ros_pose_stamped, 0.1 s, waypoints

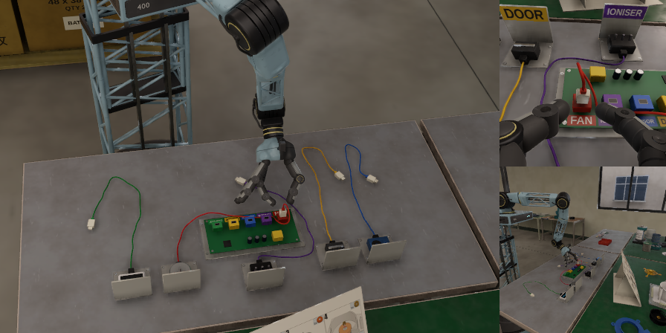R 637 157 69, 78 -25 -57, -30 -95 0, 30, tips 0 -28 176, 30 118 163, 0 25 178, -30 121 160. Camera 1680 -547 1569, -59 33 -74, 45 89 4
pose: {position: {x: 0.6368, y: 0.1565, z: 0.0686}, orientation: {x: 0.875, y: -0.135, z: 0.459, w: 0.072}}
gripper: {position: 0.0297}
thumb: {thumb_x: 0.0000, thumb_y: -0.0276, thumb_z: 0.1759}
index: {index_x: 0.0303, index_y: 0.1178, index_z: 0.1630}
middle: {middle_x: 0.0000, middle_y: 0.0254, middle_z: 0.1778}
ring: {ring_x: -0.0303, ring_y: 0.1210, ring_z: 0.1603}

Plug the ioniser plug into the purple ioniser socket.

pose: {position: {x: 0.5984, y: 0.1673, z: 0.0953}, orientation: {x: 0.873, y: -0.131, z: 0.463, w: 0.072}}
gripper: {position: 0.0305}
thumb: {thumb_x: 0.0000, thumb_y: -0.0274, thumb_z: 0.1758}
index: {index_x: 0.0303, index_y: 0.1208, index_z: 0.1600}
middle: {middle_x: 0.0000, middle_y: 0.0249, middle_z: 0.1779}
ring: {ring_x: -0.0303, ring_y: 0.1240, ring_z: 0.1573}
